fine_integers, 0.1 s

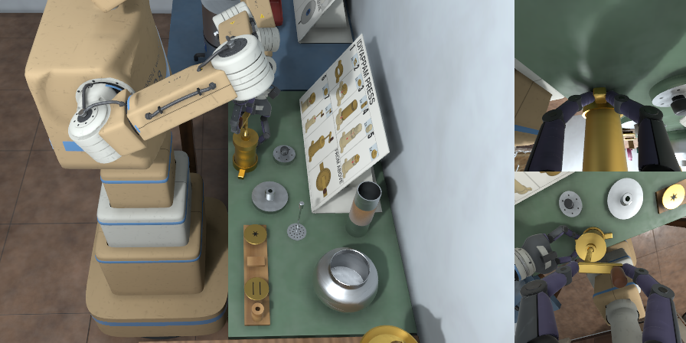R 300 -29 207, -2 0 -100, -42 -91 1, 57, tips 0 -37 146, 0 37 146. L 320 43 15, -14 -49 -86, 96 -28 0, 13, tips 0 15 145, 0 -14 146. Base. Camera 277 -942 1219, 4 59 -80, 100 -3 3
30005,-2906,20707,30645,-6717,-259,5749,0,-3727,14584,0,3682,14641,31991,4274,1523,21995,16556,-6126,1271,0,1489,14486,0,-1442,14563,0,0,0

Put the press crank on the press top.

29381,-2333,20693,28539,-13088,-275,4274,0,-2401,14351,0,1768,14308,32001,4329,1490,22017,16558,-6117,0,0,480,14118,0,54,13971,24,11,0
